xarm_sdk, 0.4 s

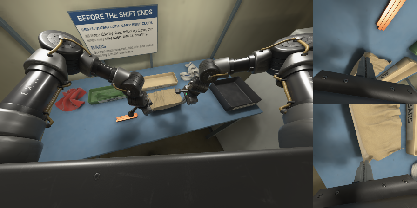R 505 -209 86, 19 11 -98, 96 18 21, 2. L 457 32 83, 26 -17 -95, 88 46 16, 1. Base. Head -3 57. Camera 120 -3 668, 54 -3 -84, -5 -100 0
right.set_servo_cartesian([504.8, -209.2, 85.5, 167.9, -3.9, 101.4])
right.set_gripper_position(15)
left.set_servo_cartesian([457.5, 31.9, 83.2, 170.4, 15.9, 114.8])
left.set_gripper_position(11)
base.move(0.0, 0.0, 0.0)
head.move(-2.9, 57.4)

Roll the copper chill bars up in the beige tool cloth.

right.set_servo_cartesian([472.7, -216.5, 59.4, 169.4, -3.8, 101.3])
right.set_gripper_position(0)
left.set_servo_cartesian([425.2, 24.9, 58.2, 171.4, 14.8, 115.1])
left.set_gripper_position(0)
base.move(0.2, 0.0, 0.0)
